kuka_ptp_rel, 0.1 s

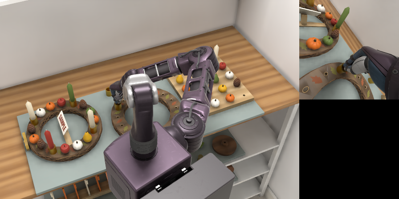R joints 95 56 -118 108 -133 45 -112, 528 -209 950, 0 0 -100, 99 12 0, 0, tips 13 35 104, 20 41 105, 5 42 105, -8 34 55, -18 33 50. Torso joints 722. Base. Camera -422 320 2074, 56 -41 -72, -60 -80 -1

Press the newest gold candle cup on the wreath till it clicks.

PTP_REL {A1 -0.35, A2 -0.10, A3 0.01, A4 -0.19, A5 -0.36, A6 -0.17, A7 0.22}
SET_thumb({thumb_x -0.9, thumb_y -1.9, thumb_z 1.5})
SET_index({index_x 0.8, index_y 0.9, index_z 0.0})
SET_middle({middle_x -0.1, middle_y 1.3, middle_z 0.7})
SET_ring({ring_x 0.0, ring_y 0.0, ring_z -1.4})
